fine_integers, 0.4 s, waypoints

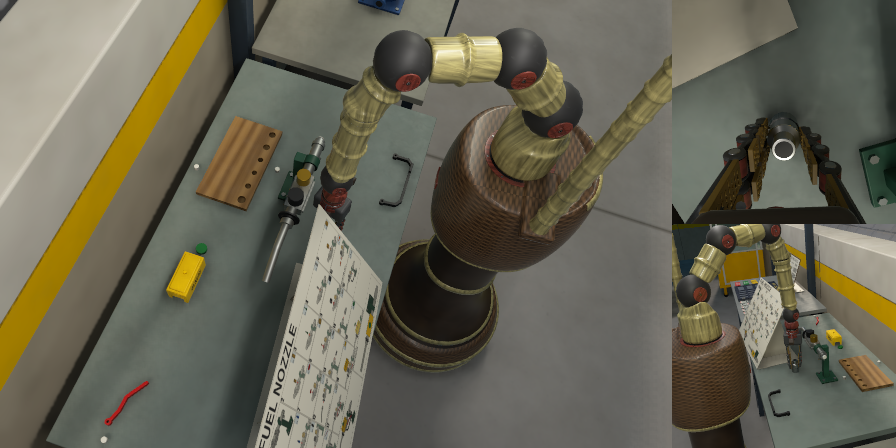R 465 174 48, 0 0 -100, 94 -34 0, 36. Base. Camera 406 936 1556, 2 -46 -89, -97 -23 9
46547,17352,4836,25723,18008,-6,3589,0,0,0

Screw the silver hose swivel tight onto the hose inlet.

44129,8402,14937,28382,20409,-2272,2968,4,-4,-3
